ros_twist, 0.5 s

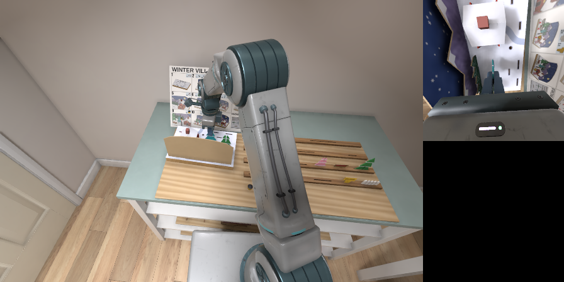R 570 187 922, 0 0 -100, 99 -12 0, 3. Base. Camera 1 154 1543, 64 3 -77, 5 -100 0

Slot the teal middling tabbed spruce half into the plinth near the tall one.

twist: {linear: {x: 0.000, y: 0.000, z: -0.020}, angular: {x: 0.00, y: 0.00, z: 0.00}}
gripper: {position: 0.000}
cmd_vel: {linear: {x: 0.000, y: 0.000}, angular: {z: 0.000}}
